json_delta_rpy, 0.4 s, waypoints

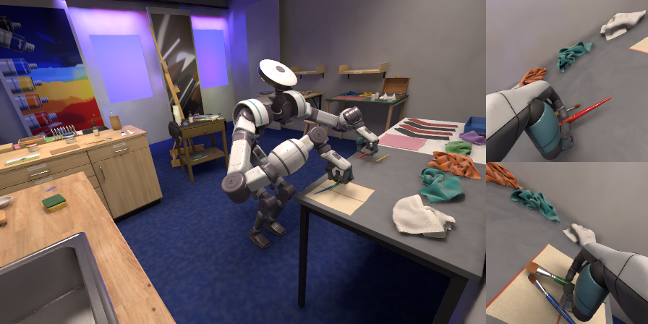R 666 -147 841, 2 1 -100, 100 6 2, 0, tips 25 43 133, 28 71 135, 9 55 81. L 617 266 840, -1 0 -100, -100 -7 1, 0, tips 24 -42 133, 27 -70 135, 9 -55 81. Base. Camera 1107 -1068 1407, -72 57 -41, 65 76 -8

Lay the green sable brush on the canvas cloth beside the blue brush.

{"right": {"position": {"x": -10.4, "y": -12.2, "z": -4.0}, "rotation": {"roll": -0.3, "pitch": 0.2, "yaw": -4.7}, "thumb": {"thumb_x": -0.3, "thumb_y": 2.0, "thumb_z": -0.9}, "index": {"index_x": 0.5, "index_y": -2.0, "index_z": -0.9}, "middle": {"middle_x": 0.0, "middle_y": -0.5, "middle_z": 0.7}}, "left": {"position": {"x": 0.0, "y": 0.0, "z": -0.7}, "rotation": {"roll": -0.2, "pitch": -0.2, "yaw": -0.5}, "thumb": {"thumb_x": 0.0, "thumb_y": -3.0, "thumb_z": -1.0}, "index": {"index_x": 0.6, "index_y": 3.6, "index_z": -1.7}, "middle": {"middle_x": 0.0, "middle_y": 0.5, "middle_z": 0.7}}}
